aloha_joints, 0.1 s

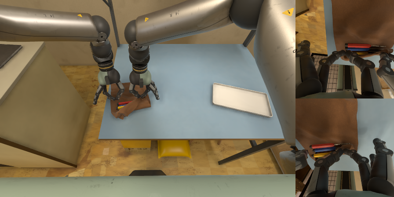R joints 111 -1 -123 85 -58 32 -100, 509 28 55, -14 1 -99, 11 -99 -3, 0, tips 0 -13 145, 23 78 145, 0 3 146, -23 77 146. L joints 107 25 -121 90 -71 34 -111, 498 153 53, -33 -8 -94, 13 -99 3, 0, tips 0 11 144, 23 -90 139, 0 -5 146, -23 -89 139. Torso joints 678. Base. Camera 130 0 574, 57 -1 -82, -1 -100 0
[1.861, 0.436, -2.114, 1.566, -1.247, 0.595, -1.941, 0.00, 0.000, 0.011, 0.144, 0.023, -0.090, 0.139, 0.000, -0.005, 0.146, -0.023, -0.089, 0.139, 1.942, -0.014, -2.155, 1.483, -1.009, 0.554, -1.744, 0.00, 0.000, -0.013, 0.145, 0.023, 0.078, 0.145, 0.000, 0.003, 0.146, -0.023, 0.077, 0.146, 0.678, 0.000, 0.000, 0.000]

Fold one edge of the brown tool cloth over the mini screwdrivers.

[1.896, 0.491, -2.088, 1.673, -1.255, 0.557, -1.888, 0.24, 0.000, 0.028, 0.144, 0.023, -0.102, 0.130, 0.000, -0.026, 0.147, -0.023, -0.101, 0.130, 1.975, 0.034, -2.112, 1.596, -1.015, 0.510, -1.687, 0.00, 0.000, 0.015, 0.129, 0.023, 0.078, 0.145, 0.000, -0.033, 0.119, -0.023, 0.077, 0.146, 0.678, 0.000, 0.000, 0.000]
